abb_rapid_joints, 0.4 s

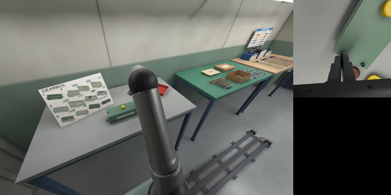R joints 0 33 -16 88 10 60 36, 596 -108 108, 0 0 -100, 81 58 0, 4. Torso joints 487. Base. Camera 10 111 651, 70 -35 -62, -45 -90 0
MoveAbsJ [-0.3,33.2,-16.3,87.6,10.2,60.4,35.8], vmax, fine, tool0;
g_MoveTo 4.4;
Set_torso [487.1];
Set_base [0.0,0.0,0.0];

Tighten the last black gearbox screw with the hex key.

MoveAbsJ [-4.2,33.7,-22.0,88.1,13.7,60.7,58.8], vmax, fine, tool0;
g_MoveTo 0.0;
